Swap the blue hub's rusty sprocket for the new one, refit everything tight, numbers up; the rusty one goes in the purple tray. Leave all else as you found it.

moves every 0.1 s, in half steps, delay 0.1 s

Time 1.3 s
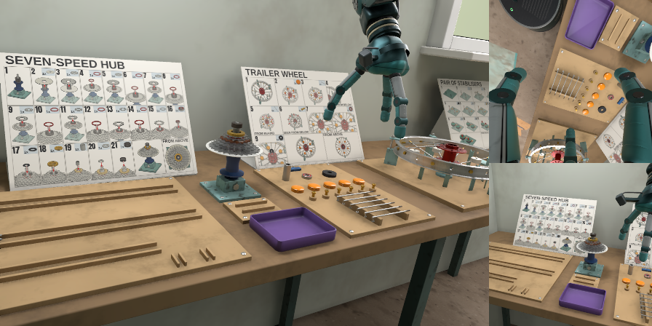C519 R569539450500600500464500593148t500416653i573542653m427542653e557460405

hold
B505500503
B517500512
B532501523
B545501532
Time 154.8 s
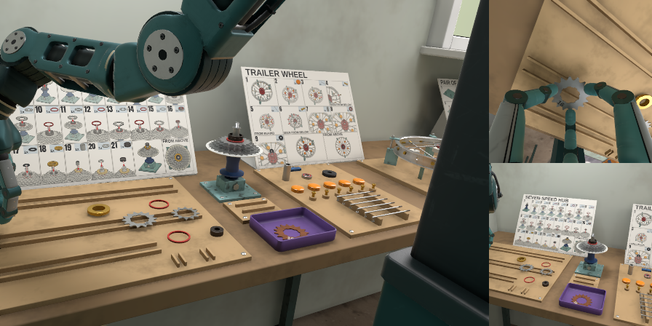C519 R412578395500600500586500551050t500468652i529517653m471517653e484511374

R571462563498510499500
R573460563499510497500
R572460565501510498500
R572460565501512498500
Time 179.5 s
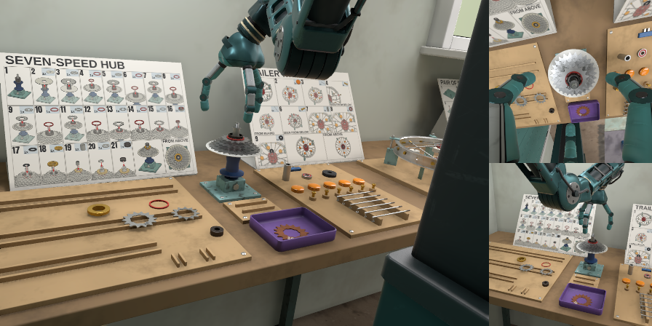C519 R501545473500600498599499483121t500431653i559534653m440535653e525507409

R470496462498490499500t500505500i490494500m510494500
R466498457500488500500t500507500i490494500m510494500
R465500454500486500500t500508500i490494500m510494500
R464502452499486502500t500508500i490494500m510494500
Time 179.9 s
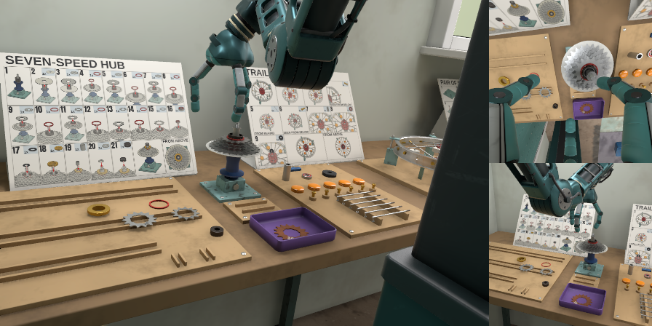C519 R495545465501600499600499491097t500438653i547527652m453527653e523510404

R464506452499486502500t500509500i490494500m510494500
R464510452500484500500t500509500i491495500m509495500
R464512452498484499500t500508500i496497500m505497500
R464514452498484499500t500511500i497498500m503498500
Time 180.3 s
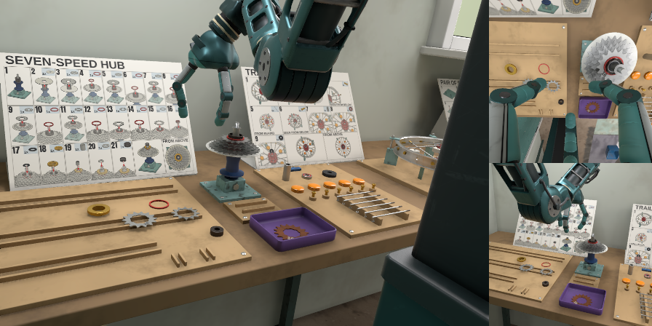C519 R487546454501600499600499503072t500449653i535520653m464521653e520514398

R465518454499484502500t500504500
R467522455499484502500t500503499i493496499m507496499
R467526455500484500500t500503500i499500500m501499500
R469528456502482501500t500503499i499499499m502499499
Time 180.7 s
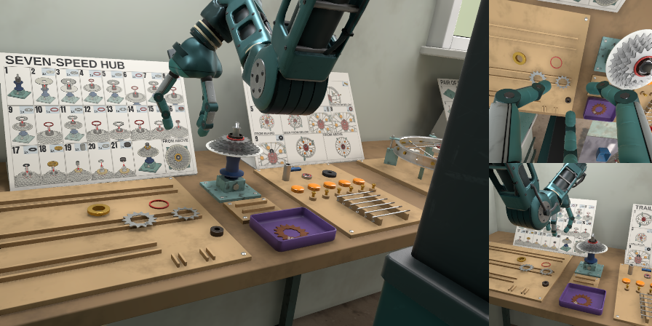C519 R481550445501600498599500513063t500456653i532519652m467519653e517518391

R470532459499482502500t500507499i495497498m505497498
R470534462499482502500t500503500i502501500m498501500
R470538462500484500500
R472540463502484501500
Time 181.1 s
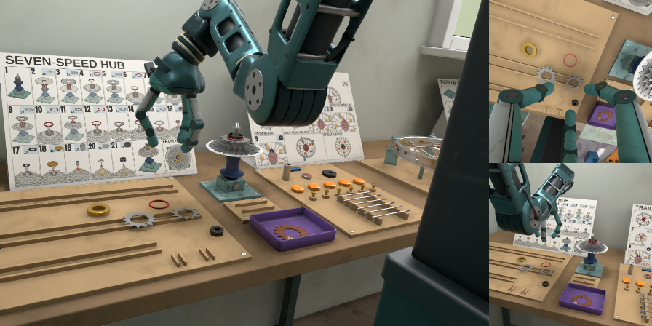C519 R473557435500600499596500528056t500462652i530518652m470517652e516521385

R475542466502482501500
R478546465500482500500
R478546468500484500500
R479546471501484503500
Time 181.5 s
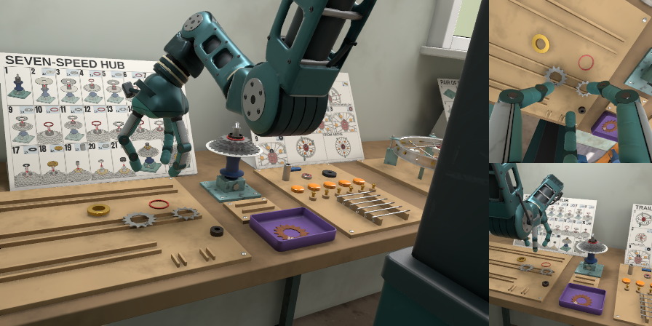C519 R468567428501600499592500540060t500461652i533519652m467519652e515523379

R479542475501486503500
R484536478500488500500
R487530482500490500500
R490524485502492501500
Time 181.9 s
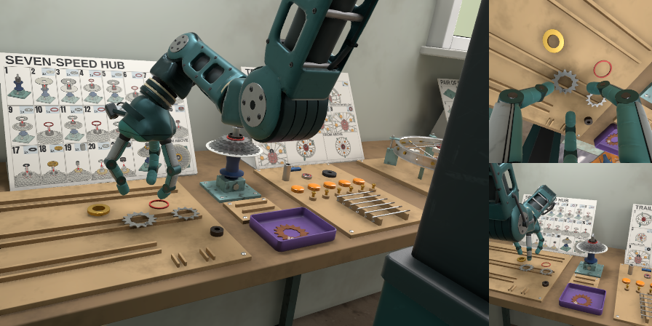C519 R464576422501600500587500549060t500461652i533519652m467519652e515524376

R492518489502494501500
R495512493500496500500
hold
hold
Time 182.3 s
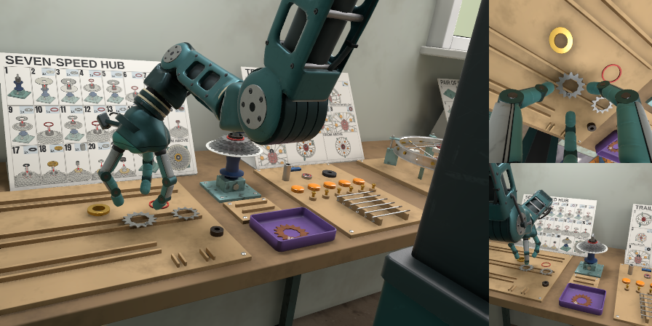C519 R462579420500600500585500553060t500461652i533519652m467519652e515524375

R500500500
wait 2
R500510500
R500522500
R500534500
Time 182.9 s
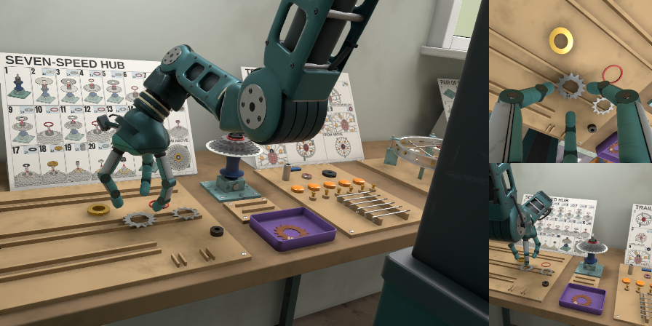C519 R462581420500600500585500552060t500461652i533519652m467519652e514524375

R500540500
R500532500
R500520500
R500510500
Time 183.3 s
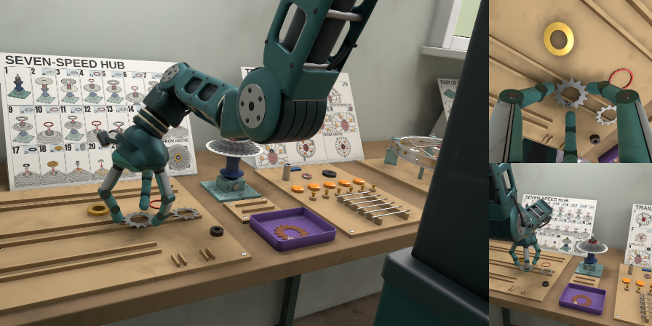C519 R462588420500600500585500552060t500461652i533519652m467519652e514524375

hold
hold
Rt500503500i498499500m502499500
Rt500508500i493496500m507496500
Rt500512500i490494500m510494500
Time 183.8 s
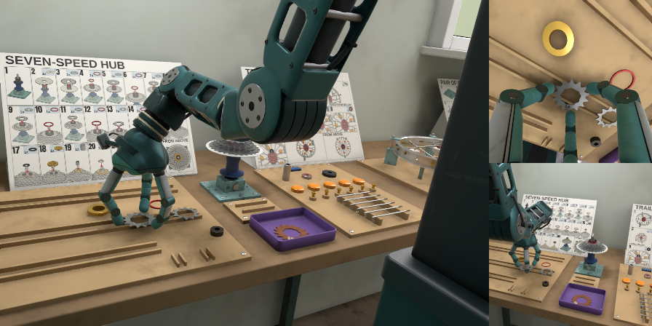C519 R462589420500600500585500552057t500463652i532519652m468518652e514524375

Rt500506500i496498500m507496500
Rt500503498i496498498m505497498
Rt500503498i495497498m505497497
Rt500508498i491495498m510494497
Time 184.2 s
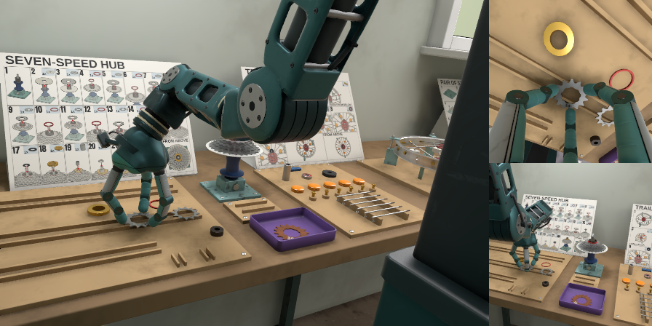C519 R462588420500600500585500552046t500469652i527516652m473516652e514524375

Ri490494498m509495498
Rt500507498i490494497m511494497
R500504500t500507498i489493496m512493496
R500500500t500508497i487493495m513493495
R500488500t500509497i486492495m514492495
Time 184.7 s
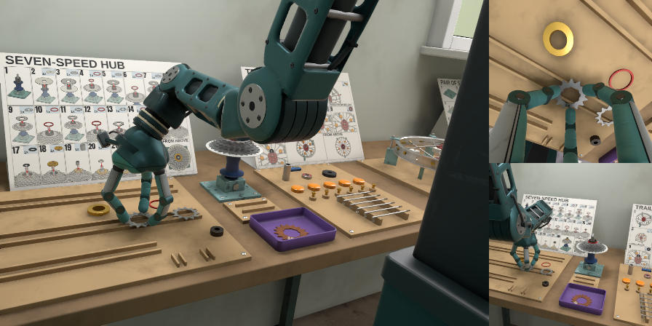C519 R462588420500600501585500552043t500472652i527515652m474515652e514524375

R500474500
R500468500
R501470498
R500482500
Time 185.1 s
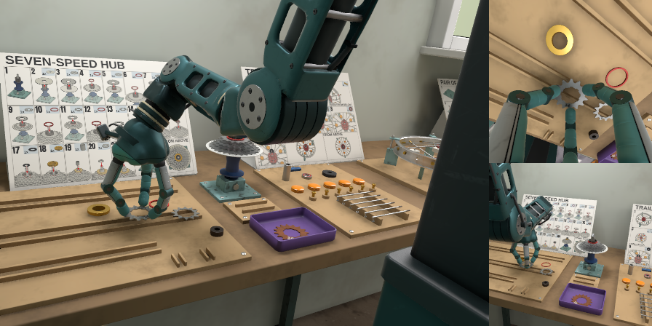C519 R462584420500600500585500552042t500472652i527515652m474515652e515524375

R500494500
hold
hold
R505492507500502500500
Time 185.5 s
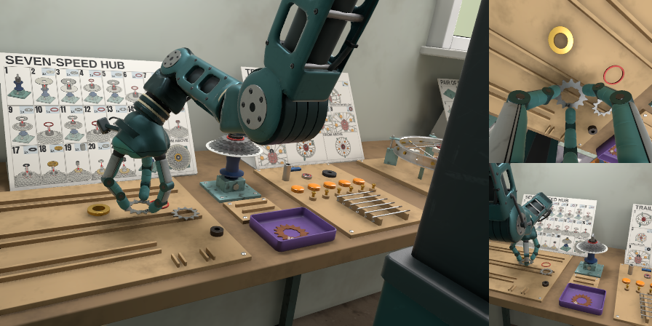C519 R462581420500600500585500552042t500472652i527515652m474515653e515524375

R510482515500504500500
R521468529500510500500
R531456544500516500500
R541444556500520500500
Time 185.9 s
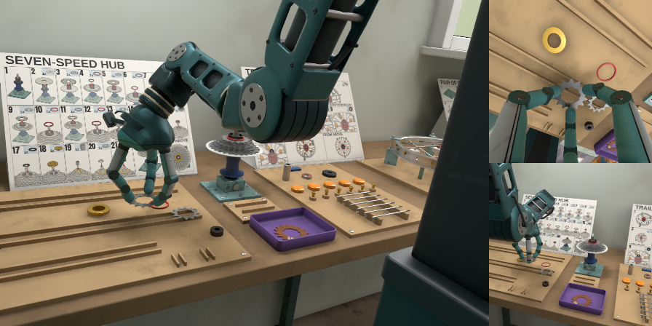C519 R465578424500600500587500549042t500472652i527515652m474515653e515524376

R545438560500522500500
R548434564500522500500
R548434564500522500500
R548434564498522499500
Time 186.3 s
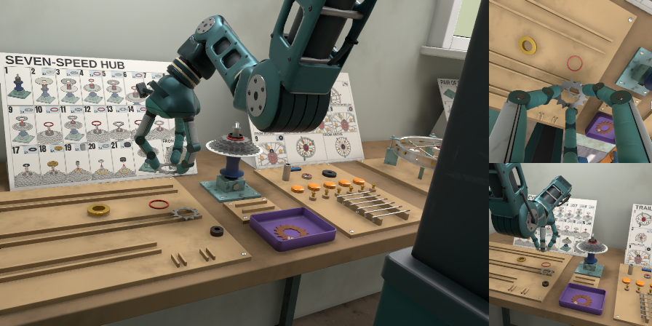C519 R474565436499600500594500535042t500472652i527515652m474515653e517521383

R549436566499520497500
R549440569501518498500
R550444567500514500500
R553448571500510500500
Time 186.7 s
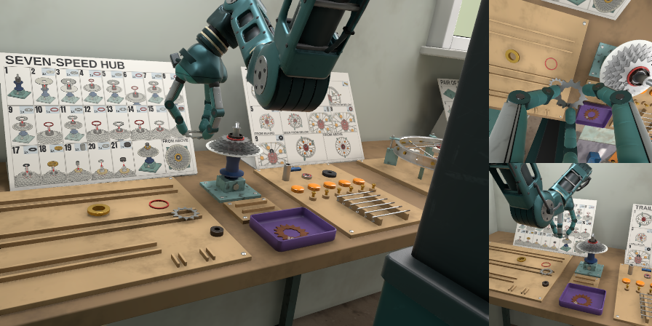C519 R484551451500600500598500520042t500472652i527515652m474515653e519516395

R555456575
R555472572501494498500
R550490567501486498500
R537514554502484496500
